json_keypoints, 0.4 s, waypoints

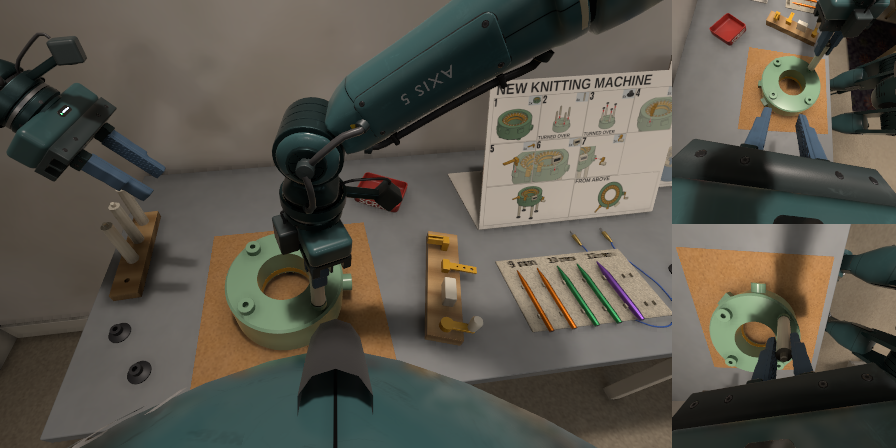R 354 27 170, -1 3 -100, -92 -39 0, 19. L 437 250 264, -2 -64 -77, -100 1 1, 35. Base. Head 0 49. Camera 107 0 551, 66 0 -75, 0 -100 0
{"right": {"points": [354.9, 23.9, 289.7, 371.5, 35.0, 169.8, 335.6, 19.8, 169.7]}, "left": {"points": [439.1, 326.9, 356.3, 409.6, 250.4, 264.4, 465.0, 250.0, 263.7]}, "base": [0.0, 0.0, 0.000], "head": [-0.001, 0.854]}

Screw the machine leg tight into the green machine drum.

{"right": {"points": [353.7, 23.5, 287.0, 368.5, 30.5, 167.2, 338.0, 24.6, 167.1]}, "left": {"points": [439.4, 327.0, 355.8, 409.9, 250.7, 263.8, 465.3, 250.3, 263.1]}, "base": [0.0, -0.1, 0.000]}
